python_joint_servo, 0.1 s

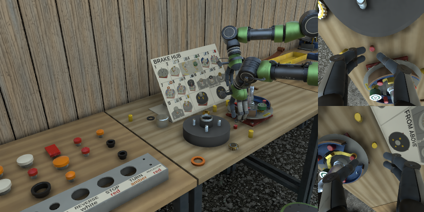R joints -14 22 65 36 -106 64, 532 -45 113, -1 0 -100, 69 -72 -1, 57, tips 0 -38 145, 12 36 147, -12 36 146. L joints -4 -10 95 29 -55 132, 442 156 58, -1 0 -100, 75 -66 -1, 25, tips 0 22 146, 12 -20 146, -12 -20 147. Torso joints 837. Base. Camera 118 1201 618, 51 -75 -43, -84 -55 -5
right.servo_j([-0.242, 0.379, 1.133, 0.625, -1.850, 1.123])
right.gripper.move(0.057)
right.move_thumb(0.000, -0.038, 0.145)
right.move_index(0.012, 0.036, 0.147)
right.move_middle(-0.012, 0.036, 0.146)
left.servo_j([-0.063, -0.179, 1.655, 0.499, -0.957, 2.302])
left.gripper.move(0.025)
left.move_thumb(0.000, 0.022, 0.146)
left.move_index(0.012, -0.020, 0.146)
left.move_middle(-0.012, -0.020, 0.147)
torso.move(0.837)
base.move(0.000, 0.000, 0.000)

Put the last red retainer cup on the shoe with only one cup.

right.servo_j([-0.085, 0.364, 1.139, 0.635, -1.802, 1.166])
right.gripper.move(0.058)
right.move_index(0.012, 0.037, 0.146)
right.move_middle(-0.012, 0.037, 0.146)
left.servo_j([-0.079, -0.177, 1.622, 0.501, -0.903, 2.314])
left.move_index(0.012, -0.021, 0.146)
left.move_middle(-0.012, -0.021, 0.147)
